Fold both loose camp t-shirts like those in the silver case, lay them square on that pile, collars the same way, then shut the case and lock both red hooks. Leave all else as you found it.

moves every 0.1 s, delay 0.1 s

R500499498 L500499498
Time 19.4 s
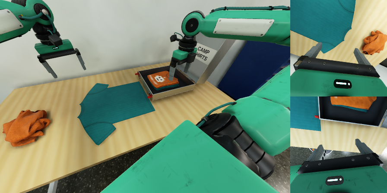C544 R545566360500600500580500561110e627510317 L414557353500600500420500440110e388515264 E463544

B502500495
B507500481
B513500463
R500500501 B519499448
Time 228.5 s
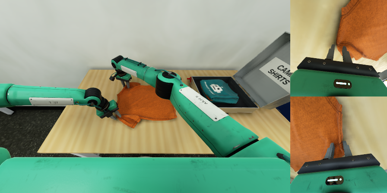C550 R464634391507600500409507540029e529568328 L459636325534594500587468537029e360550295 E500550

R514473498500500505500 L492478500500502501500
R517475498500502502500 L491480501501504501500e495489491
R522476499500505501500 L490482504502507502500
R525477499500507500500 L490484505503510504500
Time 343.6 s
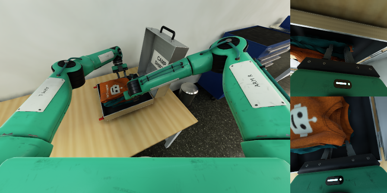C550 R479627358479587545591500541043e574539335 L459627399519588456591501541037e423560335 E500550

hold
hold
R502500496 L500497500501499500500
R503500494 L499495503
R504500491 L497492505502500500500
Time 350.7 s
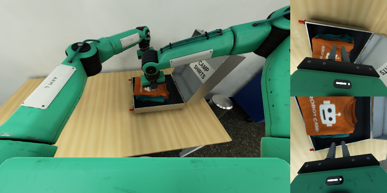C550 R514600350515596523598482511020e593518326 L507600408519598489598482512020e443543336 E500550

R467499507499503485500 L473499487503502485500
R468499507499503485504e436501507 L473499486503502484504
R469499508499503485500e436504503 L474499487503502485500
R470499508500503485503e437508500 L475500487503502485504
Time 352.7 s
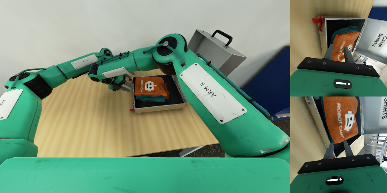C550 R480610360570570515571429501034e524535326 L479610395571570496571429501036e388565320 E500550

R505504499 L505504499
R504504499 L504504499
R504504500 L504503500
R504504500499501500500 L504503500
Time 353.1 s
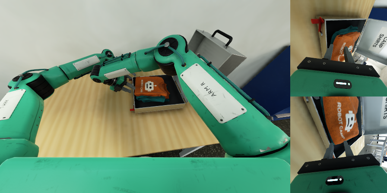C550 R482613361570570515571429501034e525535326 L481612395571570495571429501036e389566321 E500550

R504504499 L504503500
R504504499 L503503500
R504504500 L504503500
R504504500 L504503500
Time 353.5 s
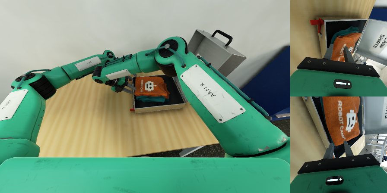C550 R483615361570570513570429501034e525537327 L482614396571570496571429501036e390567322 E500550

R504504500 L504503499
R505504500 L504504499
R505503499 L505504499
R504503499 L505503500
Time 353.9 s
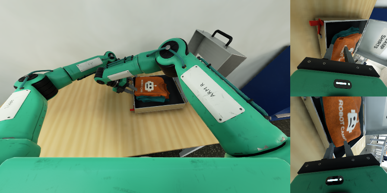C550 R484617361570570513571429501034e526538328 L484616396571570495571429501036e391568322 E500550

R504504500500501500500 L504503500
R504504500 L503503500
R504504500 L504503500
R504504500 L504503500
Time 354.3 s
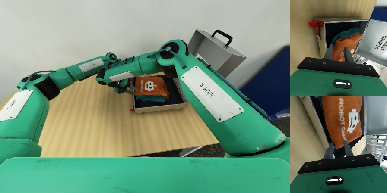C550 R485619362570570512570429501034e527539328 L485618396571570495571429501036e393569323 E500550

R505504499e499502500 L504503500
R505504499 L504503500
R504503500499500501500 L505503499
R504503500 L505503499
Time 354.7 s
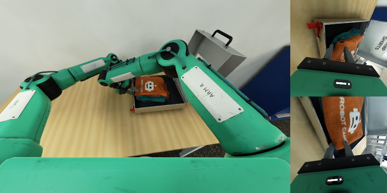C550 R487621362570570512570429501034e528539328 L486620397571570496571429501036e394570323 E500550

R503503500 L504503500
hold
hold
hold
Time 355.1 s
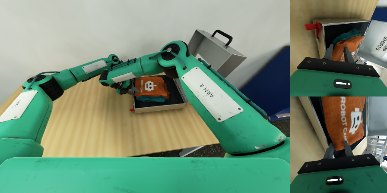C550 R488622362570571512571430501034e528540329 L487621397571570495571429501036e395570324 E500550

hold
R502499499500500500494 L501499499500500500494
hold
R502500499
hold
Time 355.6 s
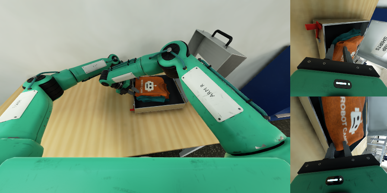C550 R488622362570571512571429501028e528540329 L487621397571570495570429501030e395570324 E500550

R501499499500500500495 L501499498500500500492
R501499499
R502500499 L502500499500499500503
R502500499501500500494 L502500499501499500496
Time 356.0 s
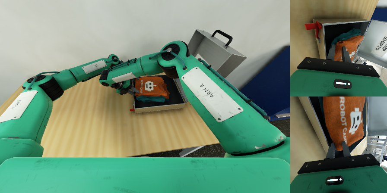C550 R488622362570570512571429501023e528541329 L487621397571570495570429501022e395570324 E500550

hold
R501499499500500500500 L501499499
hold
hold
R502499499500500500494 L501499499500500501493
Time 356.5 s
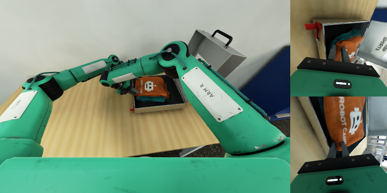C550 R488623362570570512571429501018e529541329 L488621397571570497570429501019e395571324 E500550

hold
R502500499 L502499499
R501500499500500500494 L502500499500500500494
R501500499500500500494 L501500499500500500494
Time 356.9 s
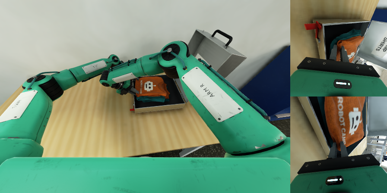C550 R488623362570570512571429501012e529541329 L488621397571571496571429501012e395570324 E500550

R501499499
hold
hold
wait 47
R501494499500500503500 L501494499500500502500
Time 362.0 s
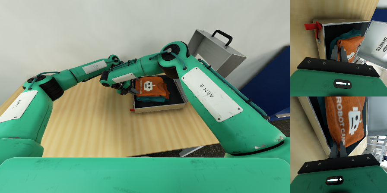C550 R488623362570570512570429501008e529541329 L488622397571571496571429501008e395571324 E500550

R501488499500500505500 L501488499500501504500
R502482499500500507500 L502482498500501506500
R502479498500500508500 L502480498500500508500
R502477498500501508500e516482502 L502479499500500508500
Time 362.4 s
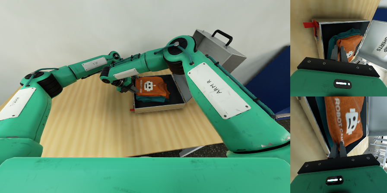C550 R489618362565575512576435501008e533537330 L488617397566575496575434501008e396567325 E500550

R502478498500501508500 L502480499500500508500
R501482499500500507500 L502482499499500507500
R502485499500500505500 L501486499499500506500
R501491498500500503500 L501492499
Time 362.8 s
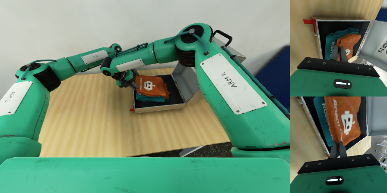C550 R489610362557582511582443501008e540529331 L488609397558582495582442501008e398558327 E500550

hold
hold
hold
R504496499500500501500 L504495499501500502500
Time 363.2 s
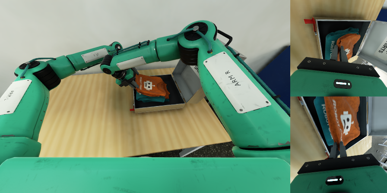C550 R489608362555583511583444501008e542528331 L488608397556583495583444502008e399557327 E500550

R507492500500500502500 L507491499501500503500
R511487500500500504500 L511486499500500504500
R514484500500500505500 L513483500500500504500
R516479500499500505500 L515478500500500505500
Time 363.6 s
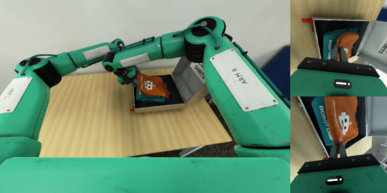C550 R492605362552585511585448501008e546526331 L491604397553585495585447501008e401554328 E500550

R516475500499500506500e525484498 L515475499500500507500
R515473499499500507500 L514473499501500507500
R513472499500499507500 L512472499501499507500
R510472498500499506500 L509471498500499507500
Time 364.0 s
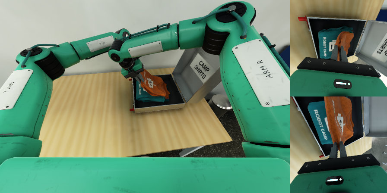C550 R498594363544589510590456502008e558518330 L497594398545589496589455501008e408546331 E500550

R507472498499500506500 L506471498500499507500e519476503
R503470497499500507500 L503470498500499507500
R501468496499499507500 L500468497500499507500
R499466496500499506500e510487494 L498466495500499506500
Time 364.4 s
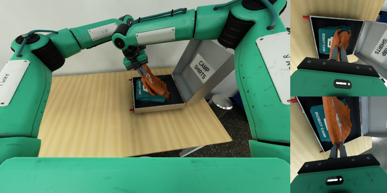C550 R500582362535593510593464503008e567513328 L499582397536593496593465503008e414535331 E500550

R497464496500499506500e508485493 L496463495500499506500
R495465495500499506500e506488494 L494464494500499506500
R495467495500499506500e506491495 L493467494500499506500
R494474494499499506500e505494496 L492474494499499506500
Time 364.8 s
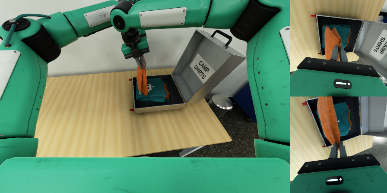C550 R498568361527596510596473505008e571507326 L497567396527596497596473504008e417526330 E500550

R493480493499499506500 L491480493499499506500
R491488492500499506500 L489488492499499506500
R489494491500499506500 L487493491500499506500
R486496489500498506500 L484496488500499506500
